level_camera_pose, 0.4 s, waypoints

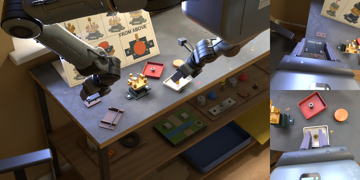R 141 1111 1358, -45 82 35, 62 0 79, 26. L -167 1014 1163, -34 82 46, 79 0 61, 63. Base. Camera 1148, -1 66 76, 100 2 0
R535778590455582535562500579026 L458753541466582546579500561063 B500500500

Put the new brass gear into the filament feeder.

R535780590454582535562501579000 L458753541466582546579499561047
